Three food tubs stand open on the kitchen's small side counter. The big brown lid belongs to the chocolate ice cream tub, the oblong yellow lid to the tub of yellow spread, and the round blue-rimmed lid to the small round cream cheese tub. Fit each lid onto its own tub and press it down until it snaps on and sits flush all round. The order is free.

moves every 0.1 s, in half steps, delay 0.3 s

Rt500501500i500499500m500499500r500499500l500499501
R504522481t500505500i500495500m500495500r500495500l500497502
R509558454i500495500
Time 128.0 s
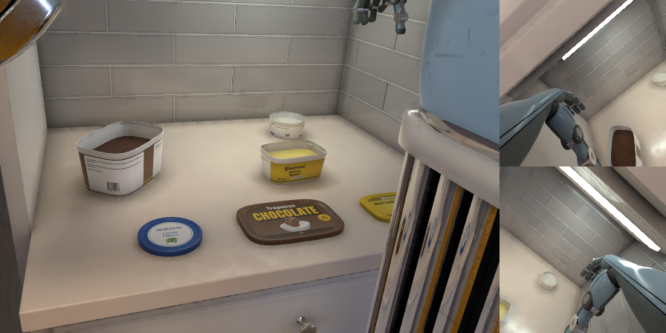C524 R568520476500600500466500594108t516523626i525655627m507655627r489656622l472656603e618520395 L455507423500600500534500406108t516477626i525345627m507345627r489344622l472344603e459503325

R515582436t500505500i500495500m500495500r500495500l500497502 L501498498
R517588430m500499500r500497500
R514588431t500508501i500494502m500497501
R513586432t500503501i500498501
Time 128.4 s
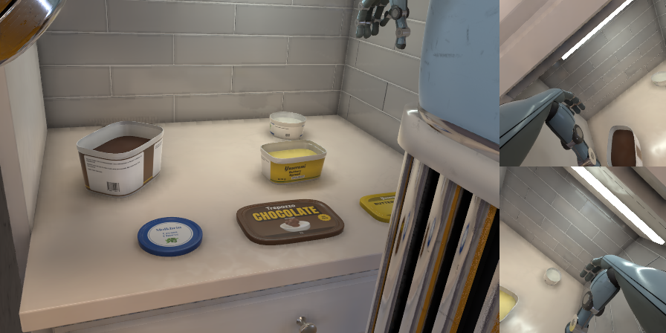C524 R569528470500600500466500594107t516527626i525650627m507651627r489651622l472653605e619524389 L455507424500600500534500406108t516477626i525345627m507345627r489344622l472344603e459503325

R514586431t500507500i500494501m500496500
R516586429t500497499i500502499m500500499
R514586431
R515586434
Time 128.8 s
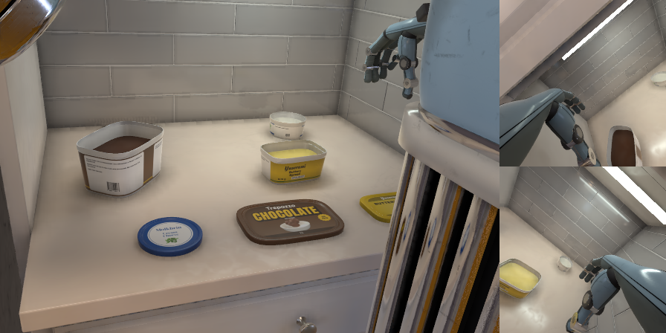C524 R572547455500600500466500594097t516533627i525646629m506647628r489649622l472651606e626531367 L455507423500600500534500406108t516477626i525345627m507345627r489344622l472344603e459503326

R514588435
R514588435t500500499
R514580445e519488442
R510566457t500499499e522488467
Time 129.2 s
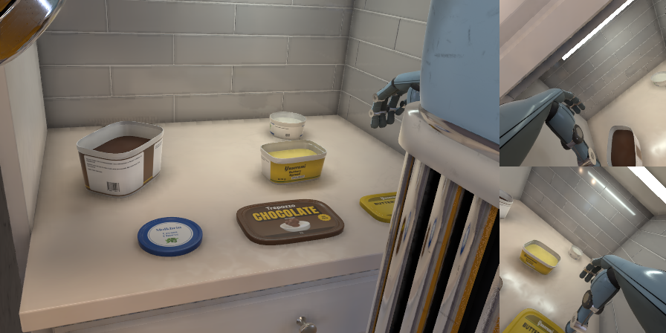C524 R575566440500600500466500594102t516529628i525647628m506648627r489649622l472651606e630533346 L455507423500600500534500406108t516477626i525345627m507345627r489344622l472344603e459503326

R508544473t500500499e519492484
R503518490e509496494
Re504500501
hold
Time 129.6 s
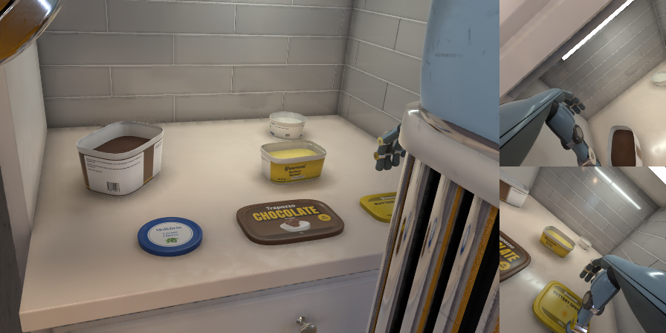C524 R578582429500600500466500594101t516530627i525647628m506648627r489649622l472651606e634531333 L455507423500600500534500406108t516477626i525345627m507345627r489344622l472344603e459503325

hold
hold
R502518501
R502534501
R502536501
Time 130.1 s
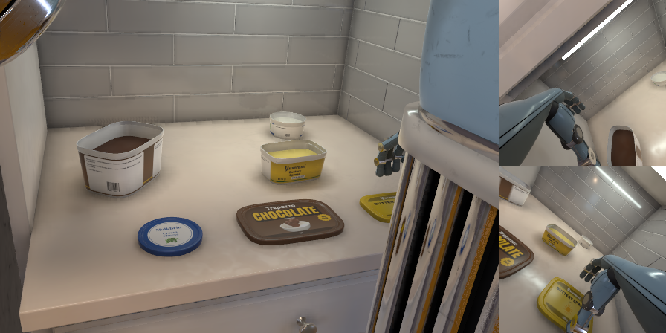C524 R578583428500600500466500594101t516530626i525647628m506648627r489649622l472651606e635530332 L455507423500600500534500406108t516477626i525345627m507345627r489344622l472344603e459503325

R500532500
R501524498
R501514498
R500506500
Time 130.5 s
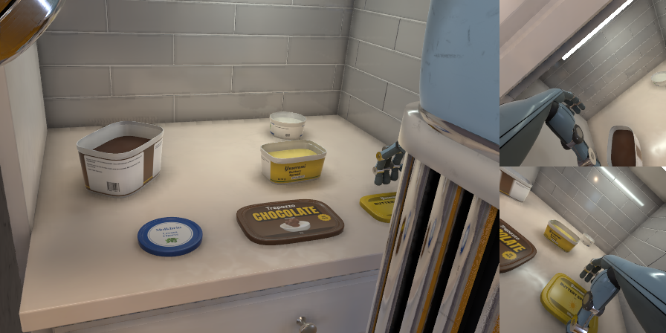C524 R578588429500600500466500594101t516530626i525647628m506648627r489649622l472651606e634531333 L455507423500600500534500406108t516477626i525345627m507345627r489344622l472344603e459503325

R500504500
hold
hold
Rt500503503i500489500m500488501r500488500l500488500
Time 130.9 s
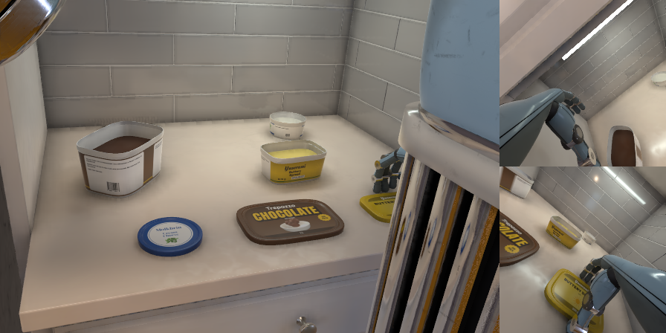C524 R578592429500600500466500594101t516530626i525647628m506648627r489649622l472651606e633531333 L455507423500600500534500406108t516477626i525345627m507345627r489344622l472344603e459503325

Rt500511502
Rt500512501i500489500m500489500r500488500l500490498
Rt500509500i500501500m500500499r500495500
Rt500501500i500501500r500499500l500498500
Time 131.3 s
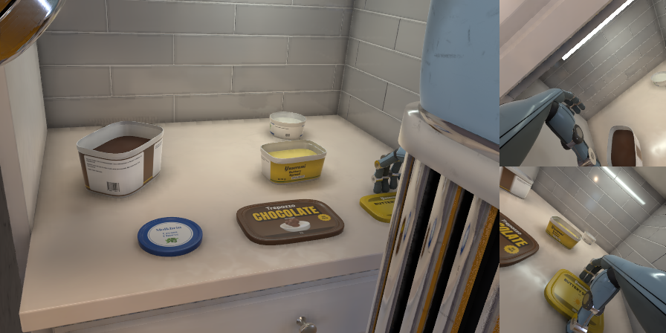C524 R578592429500600500466500594094t516531628i525641628m506641627r489642622l473643608e633531333 L455507423500600500534500406108t516477626i525345627m507345627r489344622l472344603e459503326

Rt500499500
Ri500498500m500499501
hold
hold
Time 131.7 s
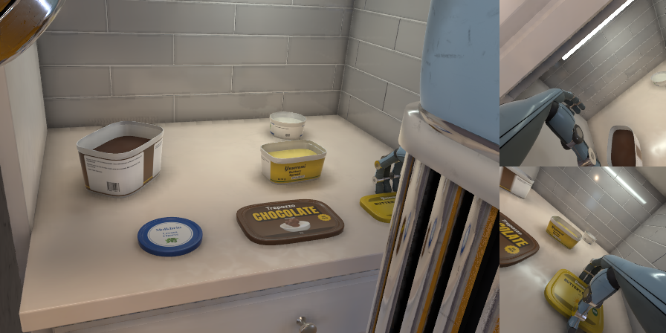C524 R578592429500600499466501594090t516533628i525640627m506639627r489636622l472637606e633531333 L455507423500600500534500406108t516477626i525345627m507345627r489344622l472344603e459503326

hold
R501510498
R501514498
R501514498
hold
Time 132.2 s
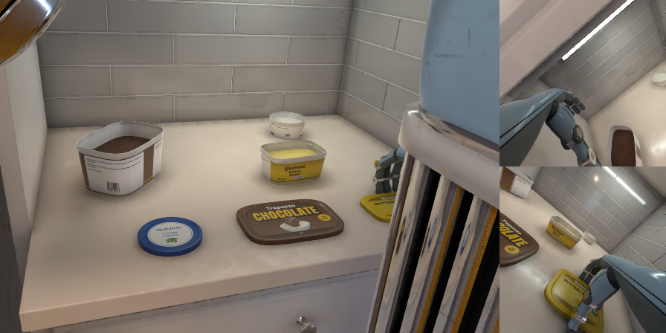C524 R578592429500600500466500594091t516531628i525638627m506639627r489636622l472637606e633531333 L455507423500600500534500406108t516477626i525345627m507345627r489344622l472344603e459503326

R501508498
R501502498
R501500498
R501494498
R501480498
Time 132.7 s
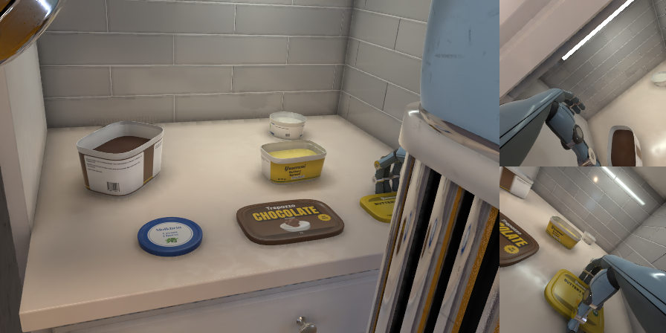C524 R578592429500600501467499594091t516530627i525638627m506638627r489636622l472637606e633531333 L455507423500600500534500406108t516477626i525345627m507345627r489344622l472344603e459503326

R496464502t501501501m500499500l500499500
R472450517500498500500t501502501
R448440533500496500500
R430442543500494500500e479512572
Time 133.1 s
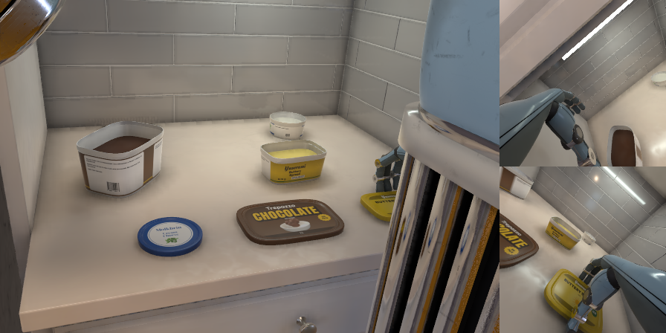C524 R578591429500600500467500594091t516531628i525638627m506639628r489636622l472637606e633531332 L455507423500600500534500406108t516477626i525345627m507345627r489344622l472344603e459503325

R425452546500494500500e478510586
R421462548500494500500e475506596
R418468549500494500500e463502592
R418472549500492500500e460494593
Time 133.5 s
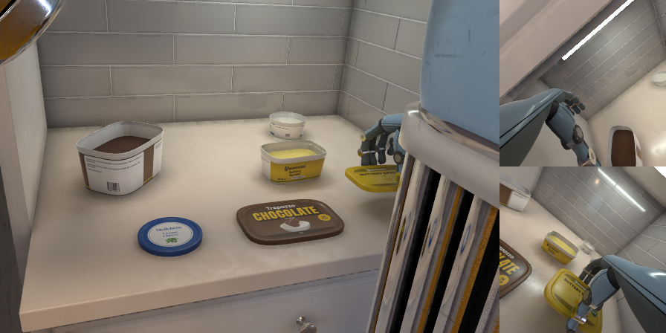C524 R568578435500600500464500593090t516532628i525638627m506639628r489636622l472636607e630533341 L455507423500600500534500406108t516477626i525345627m507345627r489344622l472344603e459503325

R417474548499492502500e459488592
R418474549500494500500e458482593
R420476550500494500500e456476589
R433482542e462474574
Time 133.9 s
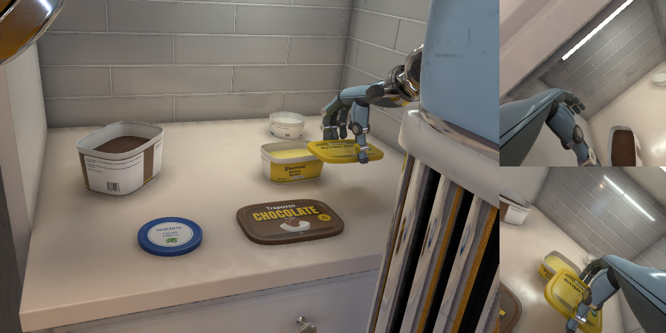C524 R550571445501600499459501591090t516532628i525638627m506639628r489636622l472636607e623533362 L455507423500600500534500406108t516477626i525345627m507345627r489344622l472344603e459503325

R450488530e475476556
R475494514502498501500
R495498504
hold
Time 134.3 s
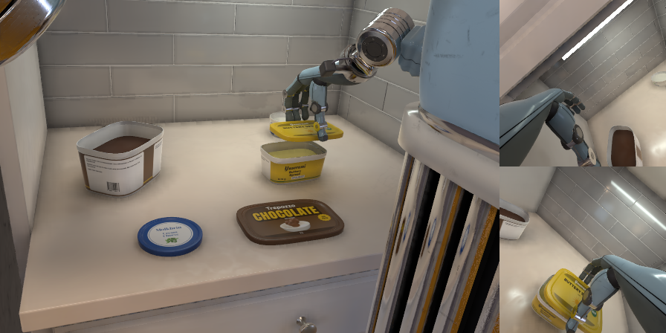C524 R533567456501600499456502590090t516532628i525638627m506639628r489636622l472636607e613528381 L455507423500600500534500406108t516477626i525345627m507345627r489344622l472344603e459503325

hold
R502516494509500502500
R504530488518502503500
R505536486519502504500
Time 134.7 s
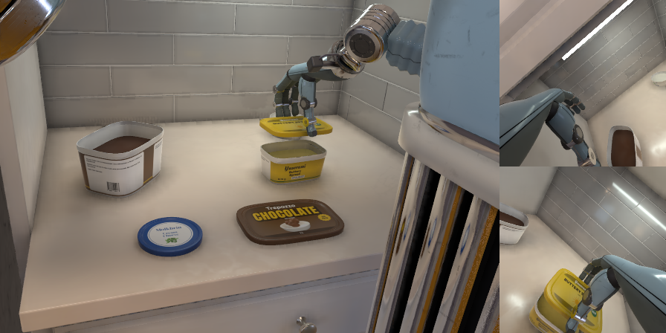C524 R530566458501600499455501589090t516532628i525638627m506639628r489636622l472636606e612526385 L455507423500600500534500406108t516477626i525345627m507345627r489344622l472344603e459503326

R503532492515500504500e513508480
R501526496508498503500e513498500
R503520500e510496507
R501514498e502498504
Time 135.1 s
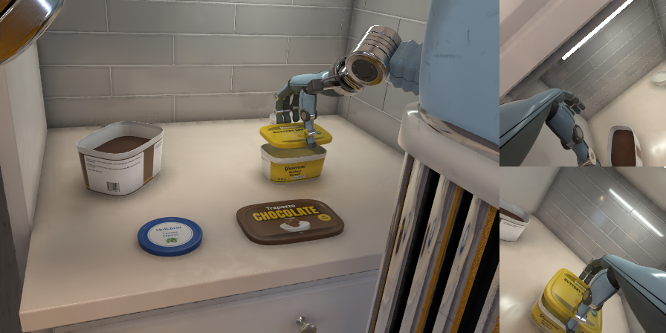C524 R531571456499600509456491589090t516532628i525638627m506639628r489636622l472636606e613529378 L455507423500600500534500406108t516477626i525345627m507345627r489344622l472344603e459503326

R500510500e499500502
R498506503e496500502
R498502506e495498506
R497502508497502498500
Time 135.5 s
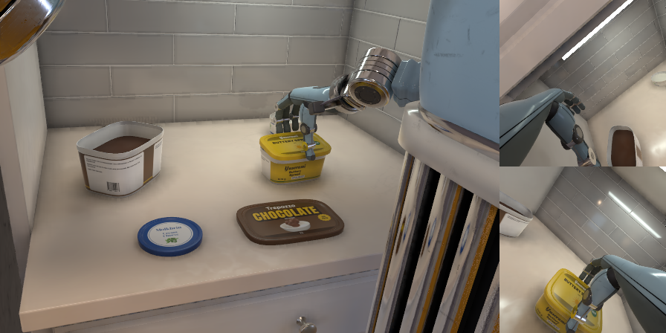C524 R531576456498599513456488589090t516532628i525638627m506639628r489636622l472636606e615529379 L455507423500600500534500406108t516477626i525345627m507345627r489344622l472344603e459503325

R497502508492500497500
R497502508489500494500
R498506506488500493500t499501500
R499506504489500494500
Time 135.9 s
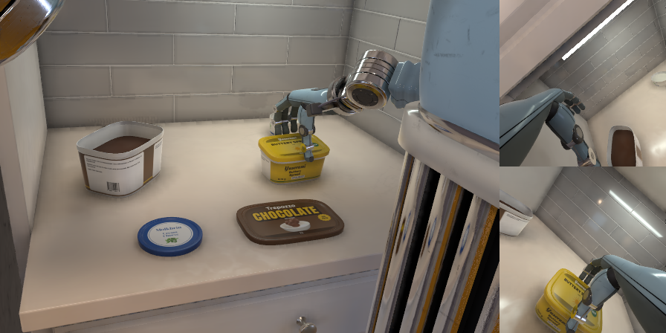C524 R530577457498599512456489589090t516532628i525638627m506639628r489636622l472636606e613528380 L455507423500600500534500406108t516477626i525345627m507345627r489344622l472344603e459503325

R499506502491500496500
hold
hold
hold
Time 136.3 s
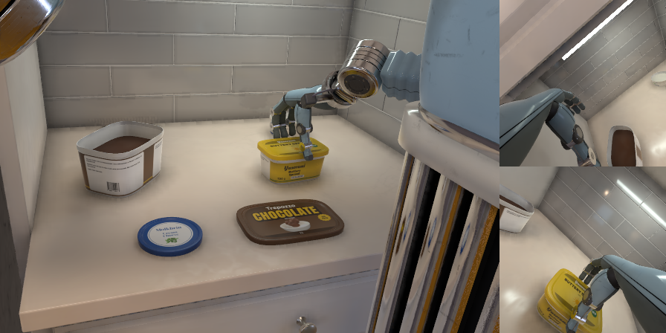C524 R530578458503600503456499590091t516531628i525638627m506638628r489636622l472636606e611526384 L455507423500600500534500406108t516477626i525345627m507345627r489344622l472344603e459503325

Rt500501500
Rt500499501i500501500m500501500r500501500l500501500
Rt500498499i500504500m500504500r500504500l500504500
Rt500494498i500506500m500506500r500506500l500506500
Rt500491497i500511500m500511500r500511500l500515499
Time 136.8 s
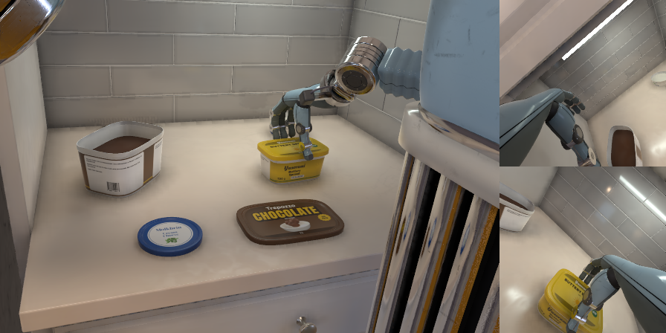C524 R530578458504600501456501590091t516531628i525638627m506638628r489636622l472636606e610526385 L455507423500600500534500406108t516477626i525345627m507345627r489344622l472344603e459503325

Rt501497499r500510500l499516497
Rt501502500i500505500r500508500l499511496
Rl501499501
Rl501497502
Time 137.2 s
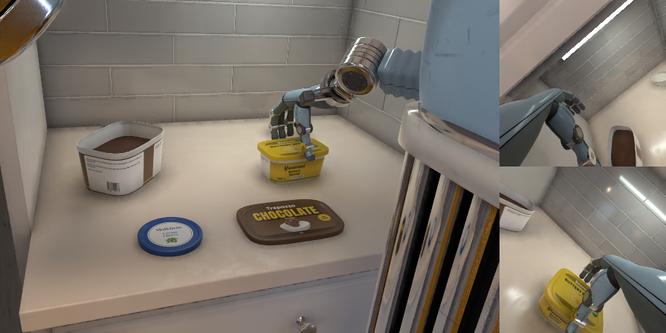C524 R530578458504600501456501590108t515524626i525648628m506648628r489646623l472650606e610526385 L455507423500600500534500406108t516477626i525345627m507345627r489344622l472344603e459503325

Rl501498502
hold
Rl501499501
Rl501500500
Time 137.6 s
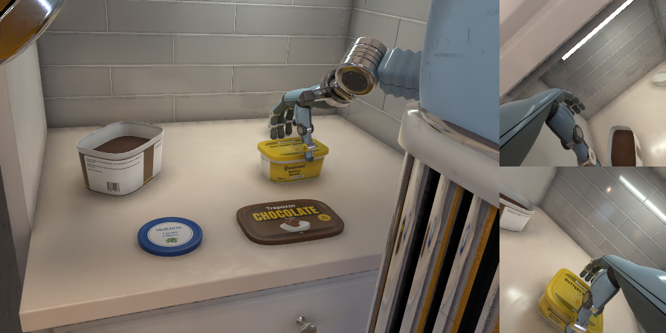C524 R530578458504600501456501590106t516528628i525651628m506651628r489651623l472653605e610526385 L455507423500600500534500406108t516477626i525345627m507345627r489344622l472344603e459503325

R502496501
R502492501
R500490500
R501482498
R504476495
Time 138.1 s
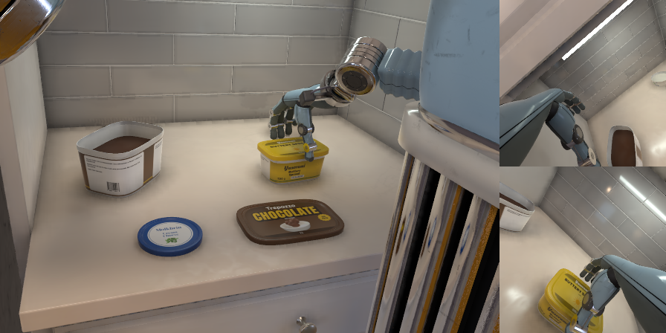C524 R530578458504600501456501590107t516527626i525651628m506651628r489651623l473653605e611526385 L455507423500600500534500406108t516477626i525345627m507345627r489344622l472344603e459503325

R516480472500500503500
R528490446502500507500
R536502432504502508500
R532512434502502507500e548518443
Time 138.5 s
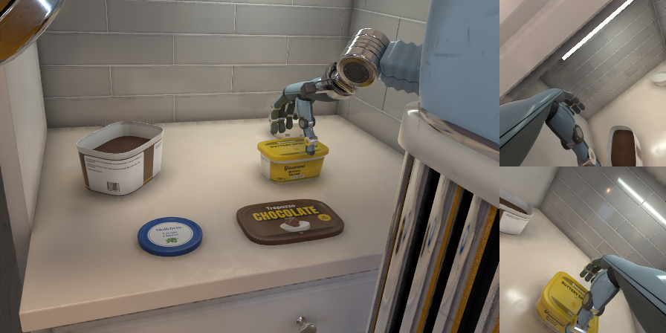C524 R530574458504600501456501590107t516527626i525651628m506651628r489651623l473653605e611526385 L455507423500600500534500406108t516477626i525345627m507345627r489344622l472344603e459503325

R518520459502500504500
R506524485
R502524497
R502524497
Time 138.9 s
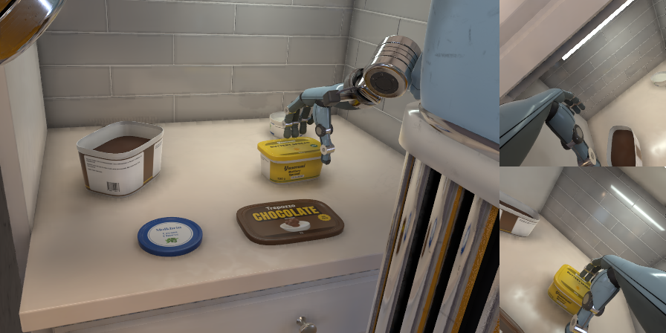C524 R536574445498600503456496590107t516527626i525651628m506651628r489651623l473653605e621530374 L455507423500600500534500406108t516477626i525345627m507345627r489344622l472344603e459503326

R504532495
R505538494
R505542494 L499502504
R504546495i500498501
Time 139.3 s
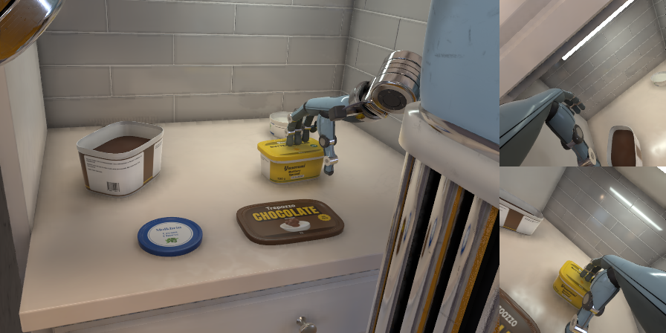C524 R537577443497600506456493590107t516527626i525651627m506651626r489651623l473653605e622531371 L455507423500600500534500406108t516477626i525345627m507345627r489344622l472344603e459503326

Ri500497501m501498503
R504542498m501498504
R504540498i501496502m502497505
Rm502497505
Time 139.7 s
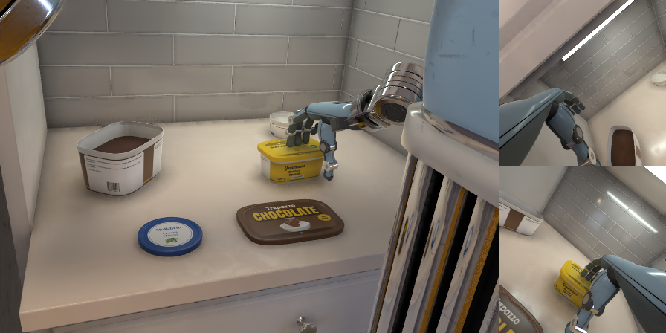C524 R537579443495599510456489589108t516527626i524652626m506652625r489651623l473653605e622532368 L455507423500600500534500406108t516477626i525345627m507345627r489344622l472344603e459503325

R503534500t500495500i501501503m502502506r500505500l499502498
R500508503
R500478507i500502502m502503505
R497458510i500501500m501503503
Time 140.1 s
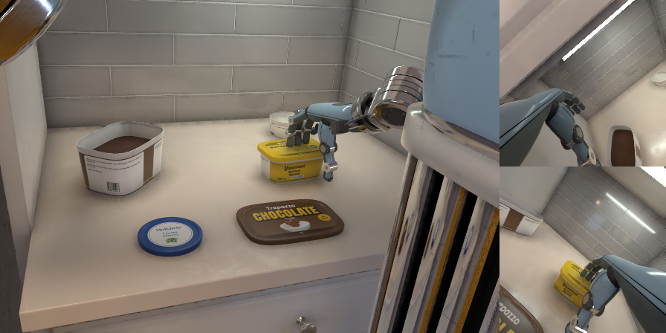C524 R537579443494599511457487589108t516527626i525652626m506652625r489651623l473653605e622532367 L455507423500600500534500406108t516477626i525345627m507345627r489344622l472344603e459503325

R496446499491500496500i500501499m500501499
R487458458497506490500m499500497e481502496 L502498497
R474478421502510484500i500501499e460512470
R468502403503514480500e450512470
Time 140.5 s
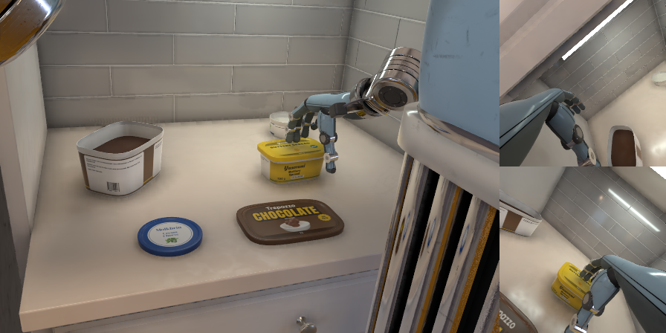C524 R537574444497600506456494590108t516523626i525654629m508655631r489656623l473652606e622531371 L455507424500600500534500406108t516477626i525345627m507345627r489344622l472344603e459503325

R466522402504518478500e441510466
R468540409506516479500e436508455 L502500501
R471552418503512482500
R477554438502506487500 L501500498
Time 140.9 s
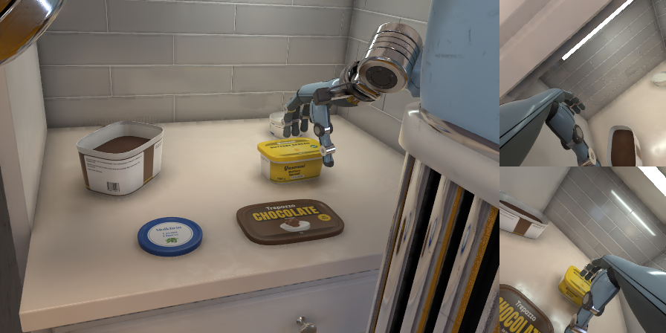C524 R533569429508600505462498593108t516522626i525655628m507655628r489656623l473652606e616533367 L455507423500600500534500406108t516477626i525345627m507345627r489344622l472344603e459503325

R486548459500504493500
R494530481500502497500
hold
hold
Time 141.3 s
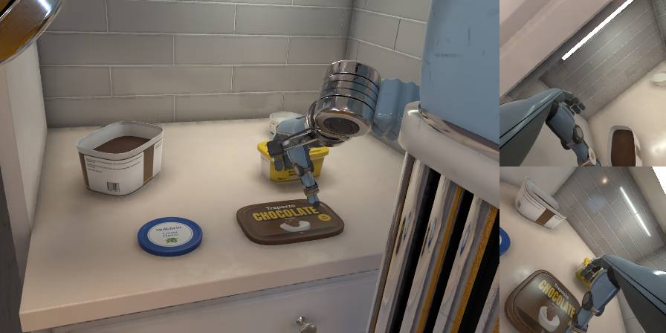C524 R527579413521597508471499596108t516522626i525655628m507655628r489656623l473652606e604534358 L455507423500600500534500406108t516477626i525345627m507345627r489344622l472344603e459503325

hold
hold
Rt500499499i500502498m500501499
Rt500494498i500507495m500505497r500503498l499505496
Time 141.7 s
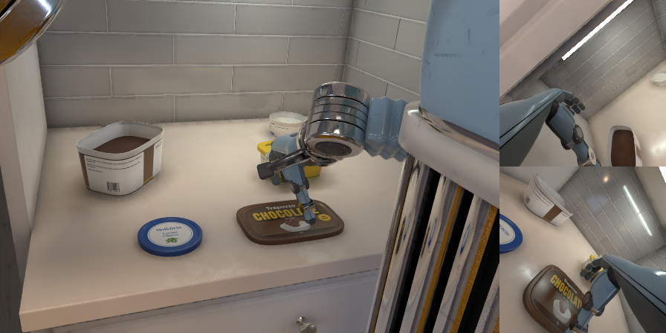C524 R527583410523597507472499596108t516522626i525655628m507655628r489656623l473652606e602534356 L455507423500600500534500406108t516477626i525345627m507345627r489344622l472344603e459503325

Rt500491497i500512493m500510494r500508495l500506494
Rt500488494i499512493m500512492r500512492l500508493
Rt500491494i499508495m500510493r500512493l500510489
Rr500507495
Ri500501499r500503498l499508491
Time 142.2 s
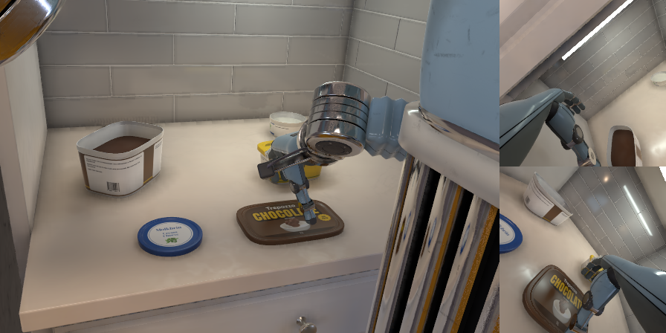C524 R527583410523597507472499596108t516518625i525662623m507661624r488659620l472655603e602534357 L455507423500600500534500406108t516477626i525345627m507345627r489344622l472344603e459503325

Rl499505495
Rl499504495 L500498500
hold
R501498498e500510503 Le496504505
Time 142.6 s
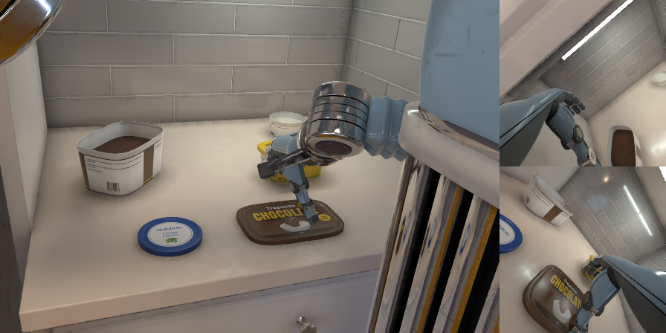C524 R527583410523597507472499596108t516509619i524670618m507670618r488671613l473663596e602534357 L455507423500600500534500406108t516477626i525345627m507345627r489344622l472344603e459503325

Rl500501499e502520504 Le494510508
R500498500e502526501 L502498501e492512511
Re500530500 Le490514513
Re499534502 Le491516516
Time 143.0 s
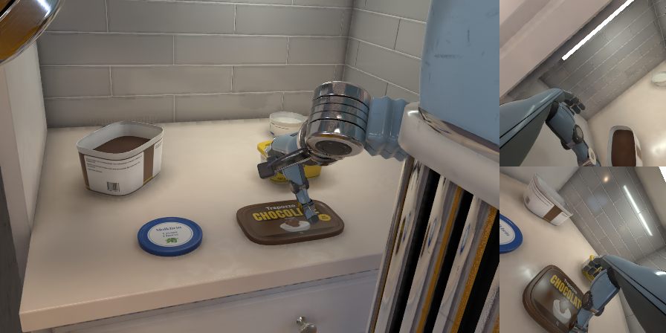C524 R527583410523597507472499596108t516509619i525670618m507671618r488671613l472667591e602534357 L455507423500600500534500406108t516477626i525345627m507345627r489344622l472344603e459503326

Re499538502 L501498498e490518517
Re496540502 Le488518519
Re496540502 Le488518519
Re495540504 Le488516519
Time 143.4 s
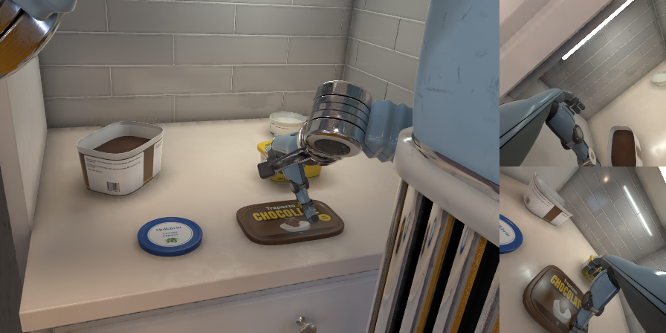C524 R527582410522597507472499596108t516510619i525670618m507671618r488671613l472667590e602541357 L455507423500600500534500406108t516477626i525345627m507345627r489344622l472344603e457506329

Re492538504 L500500500e488516519
Re492536504 Le490516517
Re493532502 Le491514516
Re493526502 Le493510512
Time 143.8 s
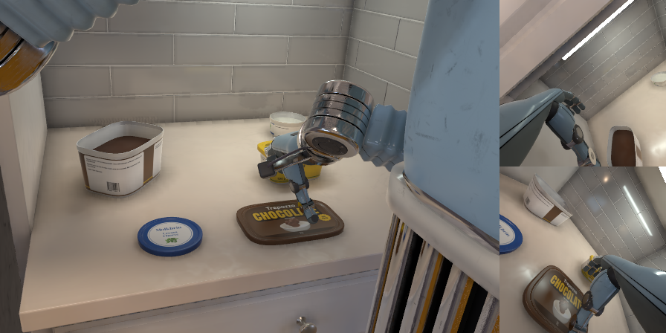C524 R527582410522597507472499596108t516510619i525670618m507671618r488671613l472667590e602550358 L455507423500600500534500406108t516477626i525345627m507345627r489344622l472344603e454510332

R502502501e496520502 Le496508509
Re496514502 L500500500
R501502498
hold
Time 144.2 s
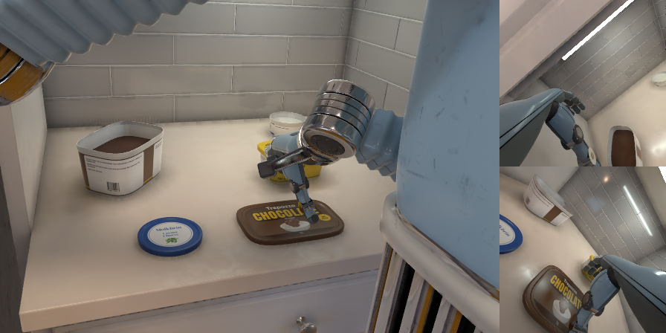C524 R527582410522597507472499596108t516510619i525670618m507671618r488671613l472667590e600557358 L455507423500600500534500406108t516477626i525345627m507345627r489344622l472344603e452513336

hold
L503502500
hold
hold
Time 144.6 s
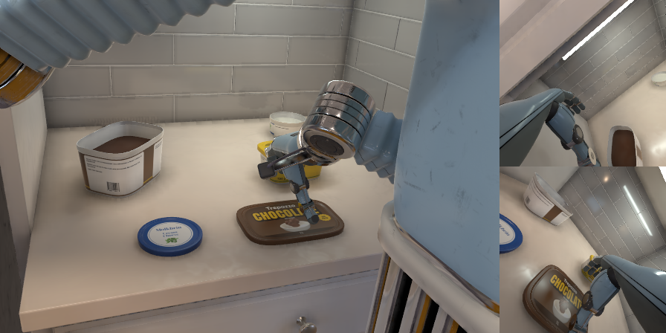C524 R527583410523597507472499596108t516510619i525670618m507671618r488671613l472667590e600559358 L455507423500600500534500406108t516477626i525345627m507345627r489344622l472344603e452514337

R502508501t500503502i500495504m499495504r500495504l500496505
R503516500
R503524500i500495504m500495504r500495503
R503530500t500503501i500499500m500499500l500498502
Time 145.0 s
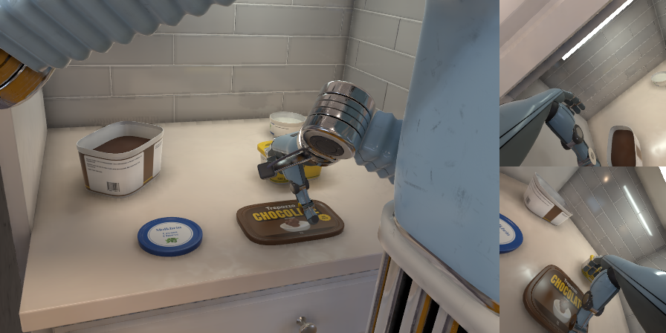C524 R527583410522597507472499596108t516510620i525670618m507670618r488671613l472667591e600559358 L455507423500600500534500406108t516477626i525345627m507345627r489344622l472344603e452514337

R502534501t500506502i500497501m500499500
R501532498t500501500i500499500m500499500
R500522500m500499501
R500514500
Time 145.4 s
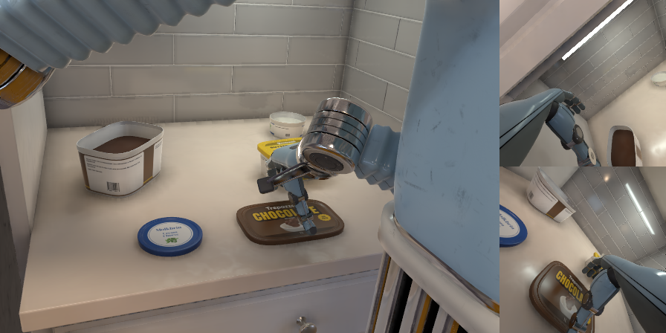C524 R527588410523597507472499596108t516514622i524664622m506665621r488665617l472662596e601559358 L455507423500600500534500406108t516477626i525345627m507345627r489344622l472344603e452514337

hold
R501504498
hold
hold
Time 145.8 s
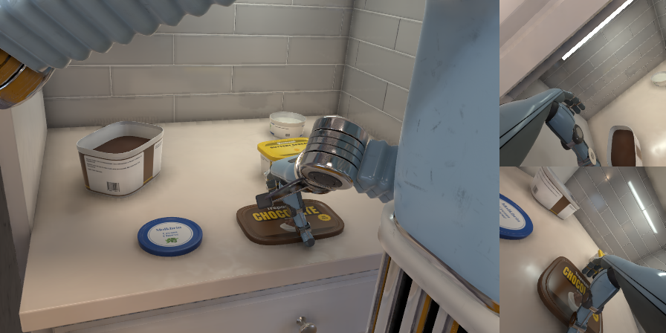C524 R527593410523597507472499596108t516514622i524663622m506664622r488665617l472662596e602559357 L455507423500600500534500406108t516477626i525345627m507345627r489344622l472344603e452514337

hold
R502498501t500506504i501489505m500488505r500488505l500493507
R500496500t500512505
Rt500511504i500489505m500489504r500489504l501491508
R501500498t500506502i500490503m500503500r500493501l501494504
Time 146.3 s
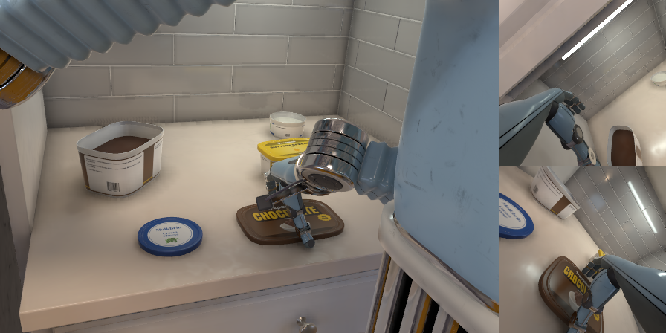C524 R527593410522597508472499596108t516514622i524664622m506664622r489664617l472662597e602559357 L455507423500600500534500406108t516477626i525345627m507345627r489344622l472344603e452514337

R501500498t500497500i500496502m500501500r500497501l501497502
Rt500497498i500495502m500499500
Rt500499499i500495503m500498501l500501500
Rt500504501i500494502m500497501r500499500l500499501
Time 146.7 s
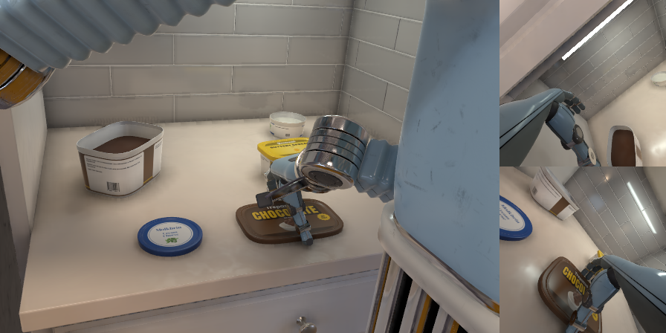C524 R527592410522597508472499596108t516522626i525656626m506657626r489651622l473652605e602559357 L455507423500600500534500406108t516477626i525345627m507345627r489344622l472344603e452514337

Ri500493502m500497501
Ri500492502
Rt500504501i500490502m500496501r500498500l500499500
R500496500t500505501i500489502m500495501r500497500l500498500
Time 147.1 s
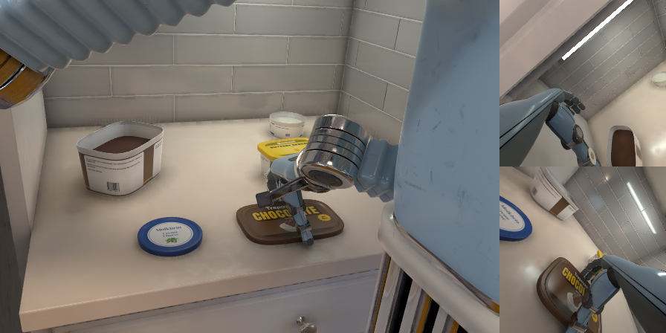C524 R527592410522597508472498596108t516521626i525654627m506655627r489649623l473651606e602559357 L455507423500600500534500406108t516477626i525345627m507345627r489344622l472344603e452514337

R500488500i500489503
R500470500
R493456502500496500500i499490503e488498519
R461456516500486500500e476490559
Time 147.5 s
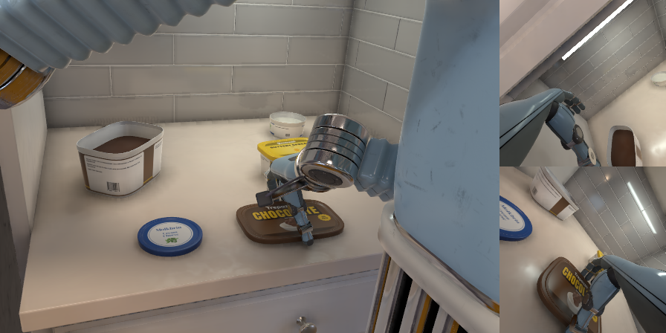C524 R527592410523597508472499596108t516522626i525653626m506654627r489647622l473649607e602559357 L455507423500600500534500406108t516477626i525345627m507345627r489344622l472344603e452514337

R424462531500474500500e460476590
R407464538500470500500e449466594
R405462536500470500500e449458592
R409458534500468500500e454456578
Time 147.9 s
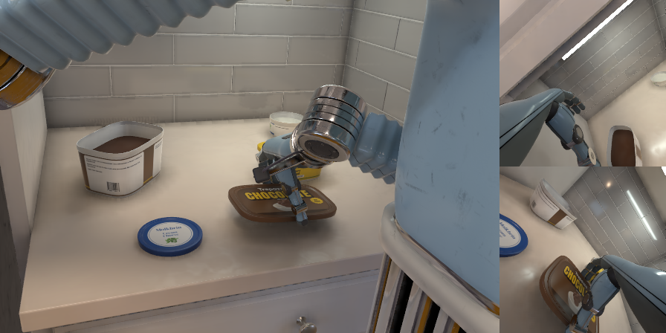C524 R521583412522597509465499594108t516523626i525654626m506654627r489646623l473649607e599558363 L455507423500600500534500406108t516477626i525345627m507345627r489344622l472344603e452514337

R412456534500464503500e462452574
R412454534500464503500e462446574
R411452536500464503500e459436574
R408452536500464503500e458430566
